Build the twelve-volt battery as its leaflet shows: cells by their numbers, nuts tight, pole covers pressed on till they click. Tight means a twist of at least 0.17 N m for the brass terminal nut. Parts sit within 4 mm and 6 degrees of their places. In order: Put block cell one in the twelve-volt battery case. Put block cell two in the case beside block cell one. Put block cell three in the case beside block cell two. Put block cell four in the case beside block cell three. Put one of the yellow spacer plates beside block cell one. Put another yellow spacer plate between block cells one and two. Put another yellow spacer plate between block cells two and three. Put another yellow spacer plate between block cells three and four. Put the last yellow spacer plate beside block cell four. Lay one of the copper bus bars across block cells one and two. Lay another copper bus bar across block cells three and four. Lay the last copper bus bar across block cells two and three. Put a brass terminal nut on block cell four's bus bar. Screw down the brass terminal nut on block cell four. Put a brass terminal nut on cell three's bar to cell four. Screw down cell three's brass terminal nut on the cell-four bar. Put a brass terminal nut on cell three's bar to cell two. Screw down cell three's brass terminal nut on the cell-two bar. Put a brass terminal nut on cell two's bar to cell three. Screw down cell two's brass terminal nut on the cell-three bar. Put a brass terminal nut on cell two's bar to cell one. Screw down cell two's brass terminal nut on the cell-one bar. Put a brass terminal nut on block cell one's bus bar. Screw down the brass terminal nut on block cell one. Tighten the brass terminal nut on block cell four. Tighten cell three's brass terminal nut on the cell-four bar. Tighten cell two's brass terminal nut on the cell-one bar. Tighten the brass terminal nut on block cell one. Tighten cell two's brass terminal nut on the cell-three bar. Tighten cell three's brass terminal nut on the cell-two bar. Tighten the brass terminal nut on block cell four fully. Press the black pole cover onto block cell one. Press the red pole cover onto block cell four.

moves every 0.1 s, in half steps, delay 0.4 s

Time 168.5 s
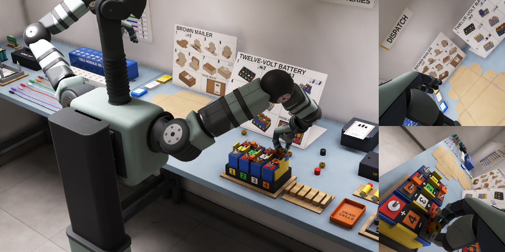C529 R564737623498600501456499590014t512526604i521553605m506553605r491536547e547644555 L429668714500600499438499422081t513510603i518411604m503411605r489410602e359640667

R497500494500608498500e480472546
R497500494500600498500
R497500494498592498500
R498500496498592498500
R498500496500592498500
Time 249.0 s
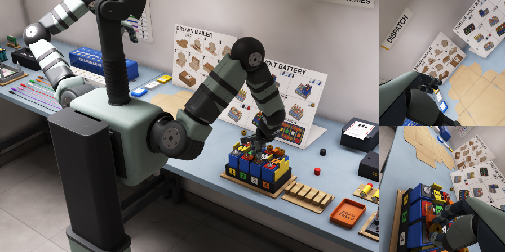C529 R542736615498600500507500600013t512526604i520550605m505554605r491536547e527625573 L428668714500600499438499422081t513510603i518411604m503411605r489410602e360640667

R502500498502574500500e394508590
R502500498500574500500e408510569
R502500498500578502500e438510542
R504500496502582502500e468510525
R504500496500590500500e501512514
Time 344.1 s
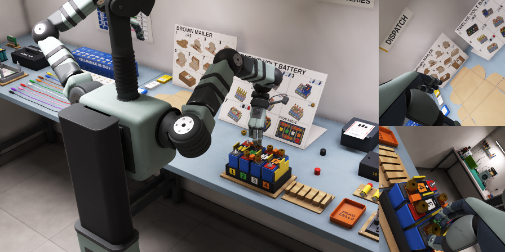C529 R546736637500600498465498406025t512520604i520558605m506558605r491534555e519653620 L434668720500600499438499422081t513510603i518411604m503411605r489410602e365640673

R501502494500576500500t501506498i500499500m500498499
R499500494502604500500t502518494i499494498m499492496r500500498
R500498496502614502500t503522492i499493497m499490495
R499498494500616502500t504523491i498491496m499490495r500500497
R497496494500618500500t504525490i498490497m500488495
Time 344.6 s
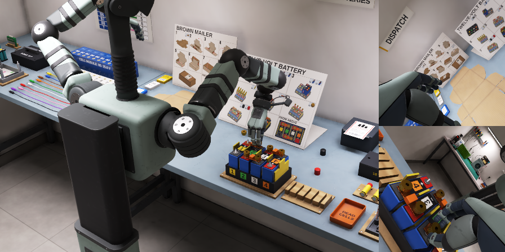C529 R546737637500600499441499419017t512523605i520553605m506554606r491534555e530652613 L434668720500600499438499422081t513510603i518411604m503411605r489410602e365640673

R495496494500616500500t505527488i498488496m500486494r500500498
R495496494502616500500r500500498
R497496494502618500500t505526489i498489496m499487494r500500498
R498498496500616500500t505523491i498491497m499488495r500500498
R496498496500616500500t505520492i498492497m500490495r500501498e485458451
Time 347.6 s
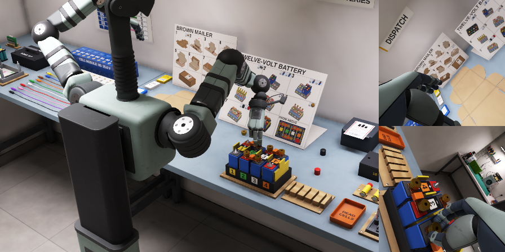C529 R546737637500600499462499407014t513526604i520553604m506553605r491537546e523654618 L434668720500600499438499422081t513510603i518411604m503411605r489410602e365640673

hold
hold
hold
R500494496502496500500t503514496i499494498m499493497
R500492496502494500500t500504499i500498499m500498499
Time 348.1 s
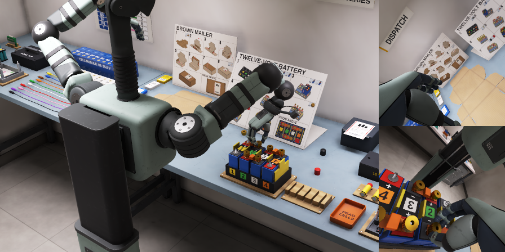C529 R546737637499600499405499470014t511526604i519553604m506553605r491537546e547658598 L434668720500600499438499422081t513510603i518411604m503411605r489410602e365640673

R498492496502486500500t499500500i500501500m500501500
R498494496500472500500t500499500
R498498498500440498500i500501500m500501500
R498500498500406498500t500499500i500501500
R498498500500390500500t500497499i500503500m500503499
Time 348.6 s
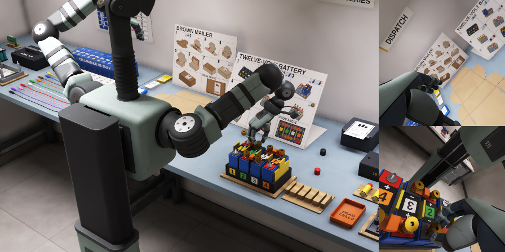C529 R546737637499600500406499467015t511526604i520554604m505554605r491537546e545657599 L434668720500600499438499422081t513510603i518411604m503411605r489410602e365640673

R498498498500390500500i500502500
R500500496500388500500t500497499i500501500m500502500r500500501
R501500494500390500500t500498500i500501500r500499504
R500500496500390500500t501499501i500501501
R498500498502388500500i500502501r500499504e445456493
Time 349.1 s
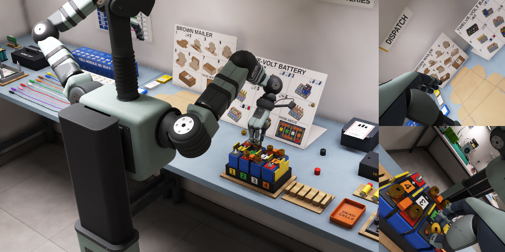C529 R546736637499600499442499418019t511523604i520555604m505556605r491537546e527651615 L434668720500600499438499422081t513510603i518411604m503411605r489410602e365640673

R498500498502388500500r500499504e480458478
R500498496500390498500t501500500m500501500r500499504e505460469
R502498498500388498500r500499504
R502498498500388500500
R498500498500388500500
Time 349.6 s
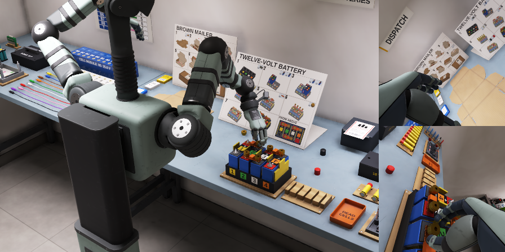C529 R546736637499600499550500414025t512520604i520558605m505558605r491535551e507638617 L434668720500600499438499422081t513510603i518411604m503411605r489410602e365640673

R498498498502390500500
R500498498502392500500
R502500496502394500500e557476439
R502500496502402500500e551482443
R502498498500410500500
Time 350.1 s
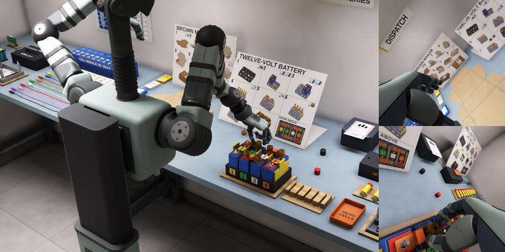C529 R546736637500600499600500500025t512520604i520558605m505559605r491534555e508627607 L434668720500600499438499422081t513510603i518411604m503411605r489410602e365640673

R500496500500414498500
R500498498500414500500
R502500496500412500500
R502500496502402500500
R500500498502394500500
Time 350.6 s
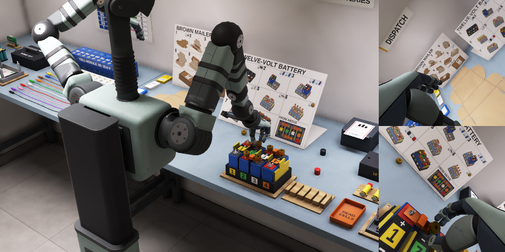C529 R545736637499600500561501579025t513520604i520558605m505559605r491534555e525623589 L434668720500600499438499422081t513510603i518411604m503411605r489410602e365640673

R500498498500388498500
R500498498500388498500
R500500498500386500500
R500500498500386500500
R500500498500388500500
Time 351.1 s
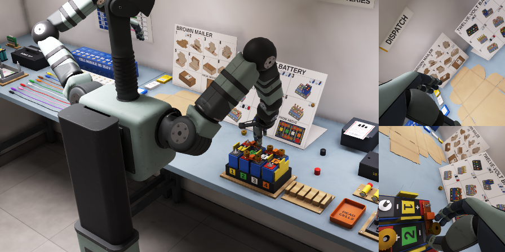C529 R545736637498600500477499597025t513520604i520558605m505559605r491534555e541631577 L434668720500600499438499422081t513510603i518411604m503411605r489410602e365640673

R498498496500388500500
R498498496498388500500
R498498498498388498500
R500500498500390498500
R500500498500390500500
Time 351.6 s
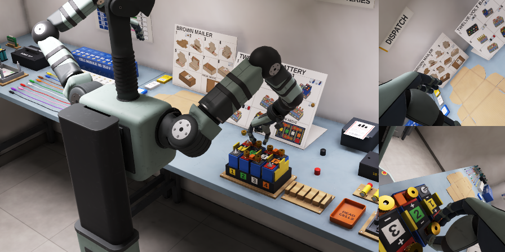C529 R546736637499600500404499528025t513520604i520558605m505559605r491534555e543643592 L434668720500600499438499422081t513510603i518411604m503411605r489410602e365640673

R498500498498390500500
R498500498500392498500
R498498496500422500500
R498496496500466500500
R502500496500494500500
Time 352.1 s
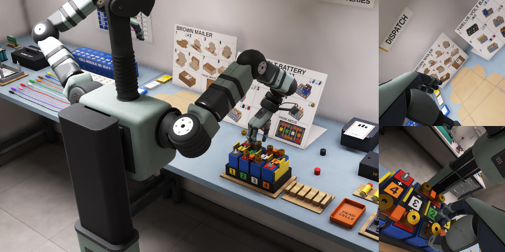C529 R546736637499600499427499431025t513520604i520558605m505559605r491534555e530651613 L434668720500600499438499422081t513510603i518411604m503411605r489410602e365640673

hold
Ri500499500
R500500498500504500500t500504500i500495500m500496500
R498500498500508500500
R500502496500522500500t500504500i500495500m500496500
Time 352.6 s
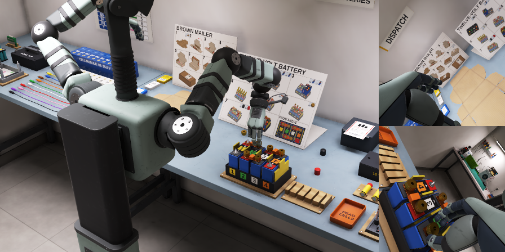C529 R546736637500600499465499406025t513520604i520558605m505559605r491534555e519652620 L434668720500600499438499422081t513510603i518411604m503411605r489410602e365640673

R502502496500540500500t500504500i500499500m500496500
R501500494502568500500t500501500i500498499m500499500
R501500494502596500500t501510497i499493498m500496498r500500499
R499500494500612500500t503519493i499489496m499492496r500500497
R500498496500616502500t503519493m499491496
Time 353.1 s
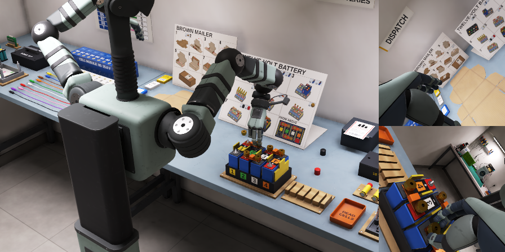C529 R546736637500600499454499411018t513524604i520554606m505555605r491534555e525652617 L434668720500600499438499422081t513510603i518411604m503411605r489410602e365640673

R498498496502616500500m499490496
R498498498502616500500t503518494i498491498m500489496r500500498
R498496498500616500500t502519493i498490497r500500498
R498498498500614500500t502516494i498492497m500491496r500500498
R500498498502614500500i498492497r500500498
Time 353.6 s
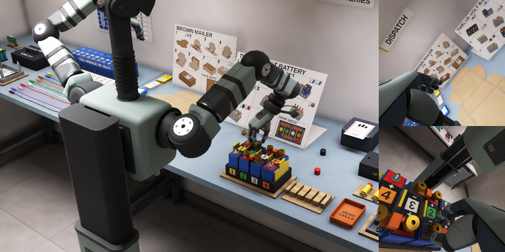C529 R546737637499600499401499485012t512527603i520551605m505554605r491534553e541646597 L434668720500600499438499422081t513510603i518411604m503411605r489410602e365640673

R500498500502616500500t502513496i499494498m499492497r500501498
R500498500500616500500t502515495i499493498m500491497r500501498
R500498500500616500500t502516494i499492497m500490496r500501498
R500498498500612498500r500501498
R500498498500608498500t501515495m499490496e455472530
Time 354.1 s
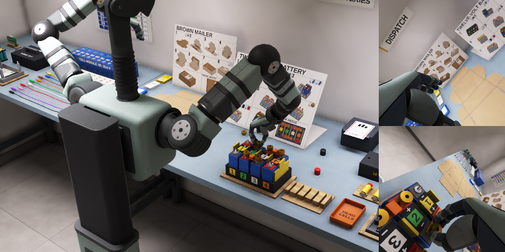C529 R545737637498600500440499580013t513527604i520551605m505554605r491534550e541634581 L434668720500600499438499422081t513510603i518411604m503411605r489410602e365640673

R502500498500600500500e469486529
R502498498502590500500e477498536
R502498496502586500500e456500564
R504498496500588500500t501513496i498493498m500491496e437504584
R502498498498592498500t501515495i498492498m500490496e439514582
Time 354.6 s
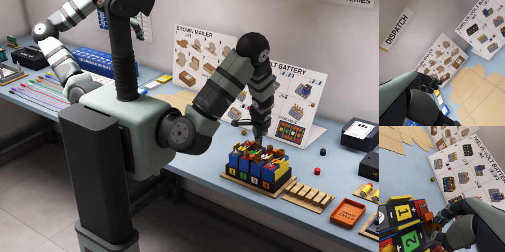C529 R545737637499600499538501592013t513527604i521551605m506554605r491536547e532626583 L434668720500600499438499422081t513510603i518411604m503411605r489410602e365640673

R502498498498596498500t501515495
R504498496500606500500t501512496i499494498m499492497
R504498496502614500500t501509497i499495498m499494497e473538561
R504498496500618500500t500508498i499496499m499495498
R501498494500618500500t500510497
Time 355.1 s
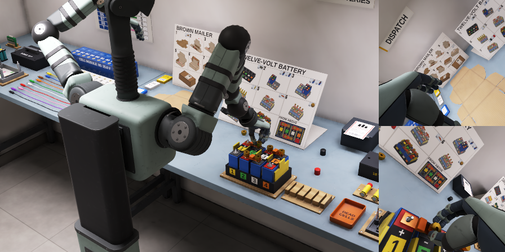C529 R545737637499600500590501543013t513527604i520551605m506554605r491536547e521627597 L434668720500600499438499422081t513510603i518411604m503411605r489410602e365640673

R501498494500618500500t500510497
R499498494500618500500t501511497m500495498
R499498494500616500500t501512496i499496498m500494498
R499498494500616502500t501514496i499495498e509558527
R499498494500614502500t501512497i499496499m500495498e514548517
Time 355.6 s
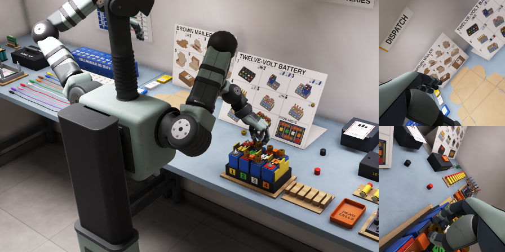C529 R546737638500600500576500435014t513525604i520551605m505553605r491536547e516640614 L434668720500600499438499422081t513510603i518411604m503411605r489410602e365640673

R498498496500614502500t502514495i499495498m500494497e532538501
R498498496502616502500t502512496i499496498
R499498494502614500500t501508498i499496499m499494498e588520450
R499498494500610500500i499496499e603512420
R498498496500600502500t501512496i499494498m499492497e605516400
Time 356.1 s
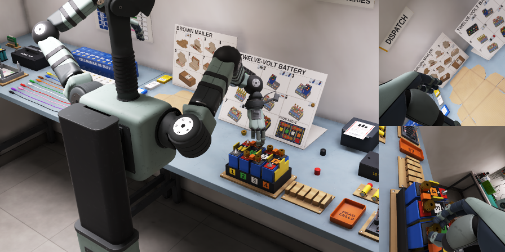C529 R547737637500600499489499401013t512526604i520550605m505554605r491536547e519651620 L434668720500600499438499422081t513510603i518411604m503411605r489410602e365640673

R500496498500568502500t501514495i499493497
R500496498500528500500i499493498m500491497
R498498500500506498500
Rt502515495i498491498m500489496
Rt502516495i498491497
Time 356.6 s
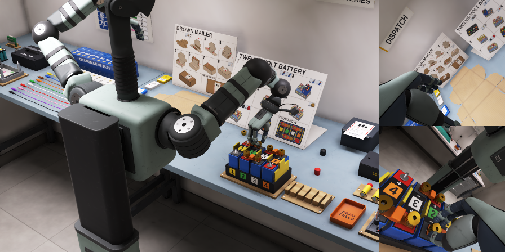C529 R546737637499600500407499464013t513527604i520551605m505554605r491536547e546658599 L434668720500600499438499422081t513510603i518411604m503411605r489410602e365640673

Rt501513496i498493498m500491497
R500496498502496500500t500506499i500497499m500496499
R500494498500494500500t500500499i500501500m500501500
R500496498500488500500t500499500
R498496498500478498500i500501500m500501500
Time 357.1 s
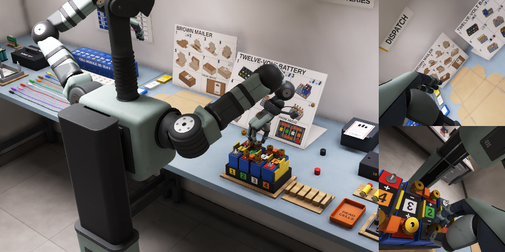C529 R546737637499600499405499470013t513527604i520551606m505554605r491536547e547658598 L434668720500600499438499422081t513510603i518411604m503411605r489410602e365640673

R498498498502448498500t500499500i500501500
R498500498500412500500t500498500i500502500m500502500
R498498500500394500500t500496499i500504499m500504499
R498498498500388498500t500496500m500504499
R500498496500388498500t500498500i500502500m500502500
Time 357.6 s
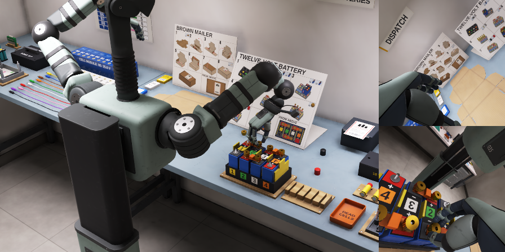C529 R547736637499600500410499457017t513525604i521553606m506556606r491536547e540655605 L434668720500600499438499422081t513510603i518411604m503411605r489410602e365640673

R499500494500388500500i500502500m500499500r500499503
R500500496500388500500r500498505
R500500496500390500500t500499500r500498506
R498500498500390500500r500499505e472458482
R498498498500390500500i499500500r500500504e507460469
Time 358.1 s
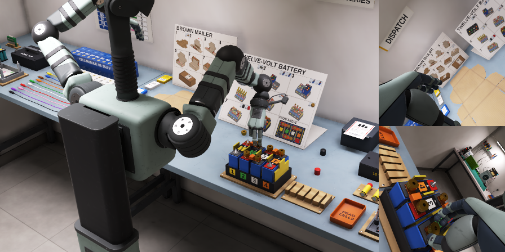C529 R546736638500600499486499401025t513521604i521557605m506560605r491536547e514646619 L434668720500600499438499422081t513510603i518411604m503411605r489410602e365640673

R502498498500388498500
R502498498502388498500
R500498496502388500500
R498498496500388500500e522464456
R500500498500392500500
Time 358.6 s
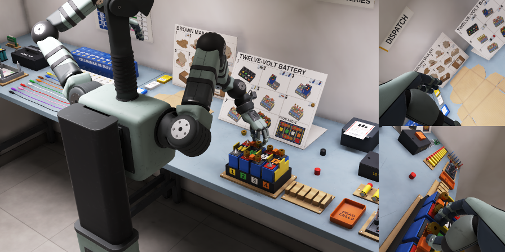C529 R546736637500600499571500430025t513521604i520558605m506558605r491534554e507637615 L434668720500600499438499422081t513510603i518411604m503411605r489410602e365640673

R502500498500394500500e553476443
R502500498502400500500e543480448
R500498498502410500500
R500496498502414500500e584502426
R502500496500412500500
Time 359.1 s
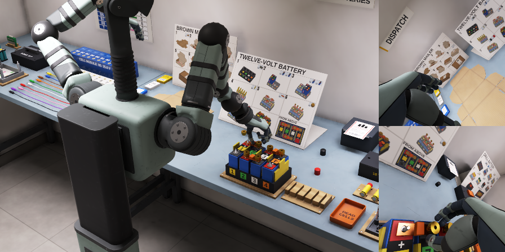C529 R545737637499600499594501535025t513520604i520558605m506558605r491534555e513625601 L434668720500600499438499422081t513510603i518411604m503411605r489410602e365640673

R504500498500412500500
R502500498500404500500
R500498498500396498500
R500498498502388498500
R500498498502388500500
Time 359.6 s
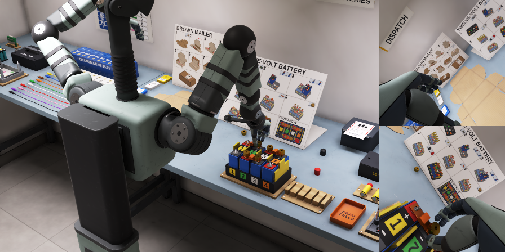C529 R545736637499600500536500593025t513520604i520558605m506558605r491534555e532626582 L434668720500600499438499422081t513510603i518411604m503411605r489410602e365640673

R500500498500386500500
R500500498498388500500
R500500496498388500500
R498498496500388500500
R498498498500390500500
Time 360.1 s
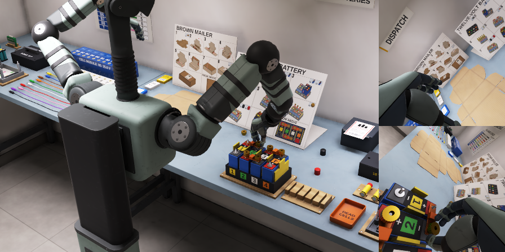C529 R546736637499600501443499582025t513520604i520558605m506558605r491534555e542635582 L434668720500600499438499422081t513510603i518411604m503411605r489410602e365640673

R498498498500388500500
R498500498500388500500
R500500498500388498500
R500500498500390498500
R498500498498390498500
